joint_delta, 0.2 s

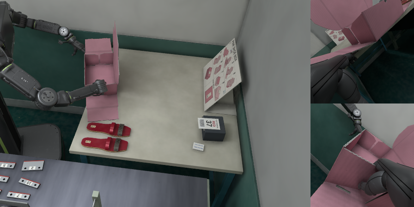R joints 46 33 -57 68 103 -62 -66, 529 -116 832, -10 23 -97, 20 96 20, 0, tips 9 39 102, 18 45 106, 3 51 107, -11 39 102, -23 41 92. L joints 1 53 -21 95 85 -37 -36, 462 285 798, 9 -24 -97, -81 55 -21, 81, tips 13 31 89, 18 -109 90, 3 -110 91, -10 -111 88, -26 -105 69. Torso joints 759. Base. Camera 477 -1431 2045, 22 67 -71, 97 -25 6

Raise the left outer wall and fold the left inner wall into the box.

R498490497480499498489501t510536473i498474486m501483492r500500500l500500500 L577516500501568391472500t500500500i500499499m500499500r500500500l500500500 T499 B500500500
